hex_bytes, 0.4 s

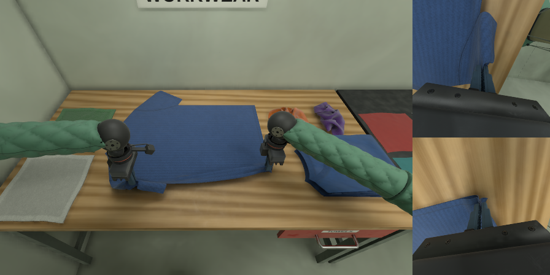R 241 662 436, 0 100 -9, 0 -9 -100, 4. L -253 613 349, 0 100 -10, 0 -10 -100, 4. Base. Head 0 48. Camera 1504, 0 75 66, 100 0 0

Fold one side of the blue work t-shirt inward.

80474476175E8017F6F8A8025B96607678057FEF96800800800800800
